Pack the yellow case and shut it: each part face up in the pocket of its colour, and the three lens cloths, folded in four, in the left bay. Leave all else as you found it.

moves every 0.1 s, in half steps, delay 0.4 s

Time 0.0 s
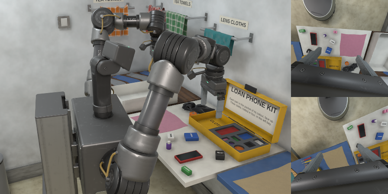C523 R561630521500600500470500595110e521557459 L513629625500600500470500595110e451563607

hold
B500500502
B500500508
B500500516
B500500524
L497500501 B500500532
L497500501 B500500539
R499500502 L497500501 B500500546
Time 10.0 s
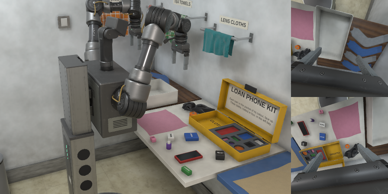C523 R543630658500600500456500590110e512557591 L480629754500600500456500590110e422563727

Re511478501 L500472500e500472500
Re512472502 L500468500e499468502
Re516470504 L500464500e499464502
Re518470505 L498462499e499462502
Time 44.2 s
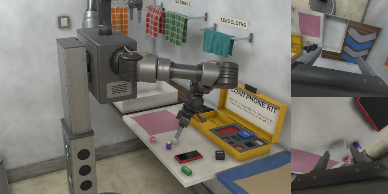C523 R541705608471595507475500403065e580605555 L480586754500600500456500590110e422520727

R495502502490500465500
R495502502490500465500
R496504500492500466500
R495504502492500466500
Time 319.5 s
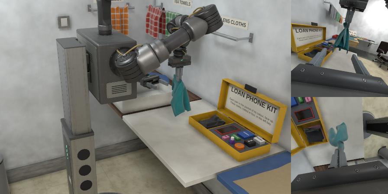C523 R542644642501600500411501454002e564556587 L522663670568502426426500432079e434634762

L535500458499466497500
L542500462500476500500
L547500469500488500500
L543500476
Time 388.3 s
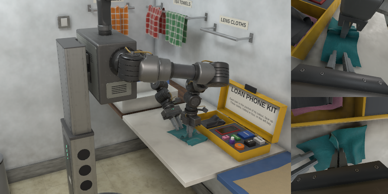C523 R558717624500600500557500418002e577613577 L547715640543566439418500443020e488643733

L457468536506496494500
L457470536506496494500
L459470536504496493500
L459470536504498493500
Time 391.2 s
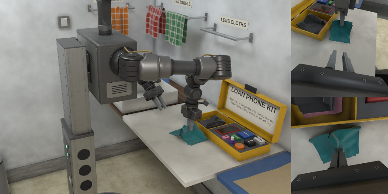C523 R558707624500600500557500418002e578605576 L524694661553566447422513438020e466630756

R496474503500496500500
R495470502500496500500
R495468502500494500500
R495468502500494500500
R495468502499494502500
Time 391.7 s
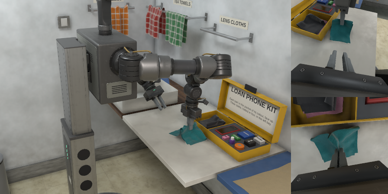C523 R558705624500600500559500419002e578604576 L524694661553566447422513438020e466630756

R495468502499494502500
R496466503500494500500
R495468502500494500500
R495474502500494500500
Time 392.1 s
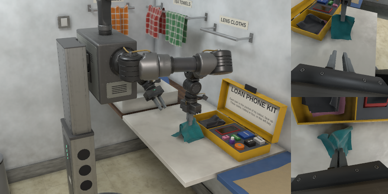C523 R557699624500600501562501421002e578599576 L524694661553566447422513438020e466630756

R497482501
hold
R500496500
hold
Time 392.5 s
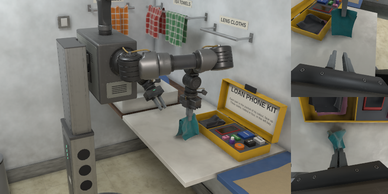C523 R556692625500600500565501424002e578594576 L524694661553566447422513438020e466630756

hold
hold
hold
hold
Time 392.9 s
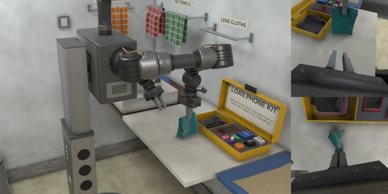C523 R556690625500600500566501425002e578592576 L524694661553566447422513438020e466630756

hold
R499500502500492500500
R498498503500484500500
R499496506500474500500
R499494506500468500500
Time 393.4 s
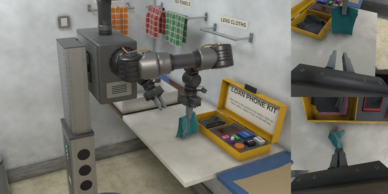C523 R556690625500600500566501425002e578592576 L524694661553566447422513438020e466630756

R499494506500464500500e497486510
R498494508500464500500
R498494508500464500500
R497494510500464500500
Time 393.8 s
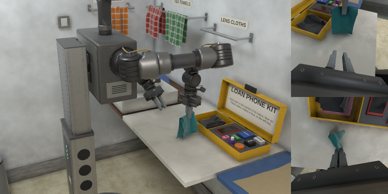C523 R556690626499600500575501434002e578592576 L524694661553566447422513438020e466630756

R498492508500464500500
R498492508502466501500
R498494508502466501500
R498494508500464500500
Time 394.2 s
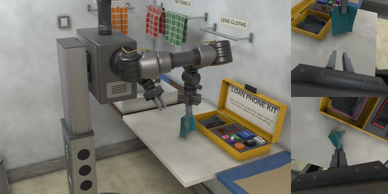C523 R555689627500600500589500455002e577589579 L524694661553566447422513438020e465630756

R500494509500464500500
R500494509500464500500
R499496506500466500500
R502496505500464500500e494484510
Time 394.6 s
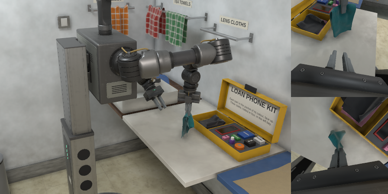C523 R555687629499600500598501478002e577588580 L524694661553566447422513438020e466630756

R502496505500464500500
R501496507500466500500
R501496507500466500500
R502496508500464500500
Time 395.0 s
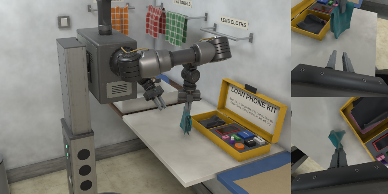C523 R555686630499600500600501504002e576587582 L524694661553566447422513438020e466630756

R505498507500464500500
R507500508500468500500
R518502517500480504500
R530506524498492508500
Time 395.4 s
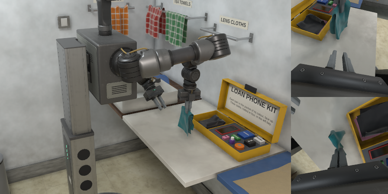C523 R555686632499600500596501528002e575584584 L524694661553566447422513438020e466630756

R538510526496500507500
R542514524496500507500
R543516522497500505500
R543516522497500505500
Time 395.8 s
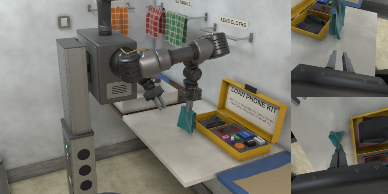C523 R558686635497600499589503546002e574584585 L524694661553566447422513438020e466630756

R543516522497500505500
R543516522497500505500
R541518521498500503500
R542516519499500502500
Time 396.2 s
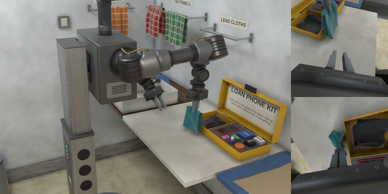C523 R566689640492600496589509545002e574587589 L524694661553566447422513438020e466630756

R543516522499500502500
R543518522499500502500
R543520522
R545520523502500497500
